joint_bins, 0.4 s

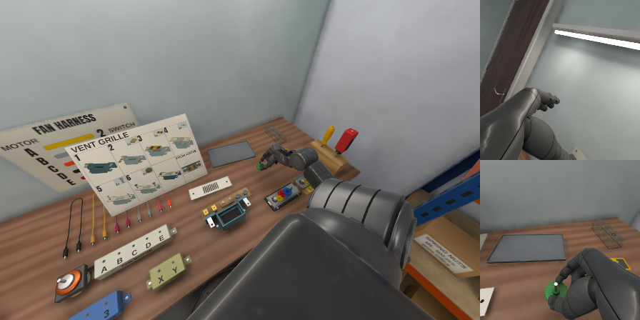R joints -28 30 36 119 45 -56 43, 340 -458 85, 39 40 -83, 72 -69 0, 13, tips 15 26 125, 15 63 126, 6 45 63, -10 43 56, -22 41 51. L joints 65 35 -4 138 19 -110 90, 432 287 591, 89 -36 -28, -44 -84 -33, 96, tips 15 12 123, 21 -106 124, 4 -106 125, -13 -107 122, -28 -104 102. Torso joints 348. Base. Head -42 47. Camera 53 -55 639, 50 -46 -74, -68 -74 1

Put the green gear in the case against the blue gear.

70 109 171 140 185 147 81 0 128 128 128 128 128 128 128 128 128 128 128 128 128 128 128 128 128 128 128 128 128 128 255 128 128 128 128 128 128 128 128 128 128 128 128 128 128 128 128 128 128 128 128 128
